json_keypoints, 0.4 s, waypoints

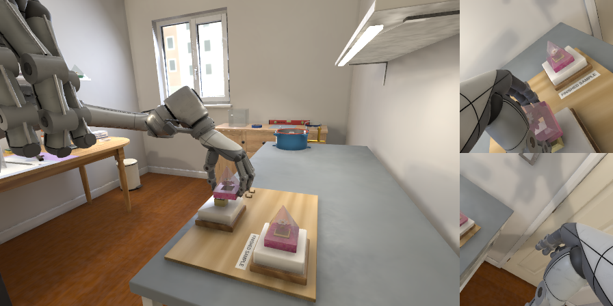R 644 -6 303, 0 0 -100, 100 0 0, 104, tips 9 -10 133, 25 112 135, 7 113 135, -11 113 131. L 652 358 95, 0 1 -100, -99 -10 -1, 53, tips 13 -14 134, 25 -84 135, 6 -84 135, -12 -84 131. Camera 878 -102 328, -41 87 -27, 91 42 -3
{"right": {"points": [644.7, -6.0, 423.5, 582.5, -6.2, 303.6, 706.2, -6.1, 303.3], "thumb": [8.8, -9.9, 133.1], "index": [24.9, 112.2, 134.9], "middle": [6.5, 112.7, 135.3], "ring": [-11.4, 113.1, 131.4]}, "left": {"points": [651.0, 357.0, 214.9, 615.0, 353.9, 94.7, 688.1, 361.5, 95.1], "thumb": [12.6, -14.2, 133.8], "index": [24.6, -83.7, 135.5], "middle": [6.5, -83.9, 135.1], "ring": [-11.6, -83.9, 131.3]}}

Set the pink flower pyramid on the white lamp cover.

{"right": {"points": [646.0, -6.3, 422.5, 584.0, -6.4, 302.7, 707.7, -6.4, 302.4]}, "left": {"points": [632.5, 352.9, 213.2, 602.6, 351.7, 93.4, 661.0, 355.4, 93.0], "thumb": [13.5, -29.0, 132.0], "index": [23.8, -75.8, 134.6], "middle": [6.4, -78.5, 134.1], "ring": [-11.5, -81.4, 130.5]}}
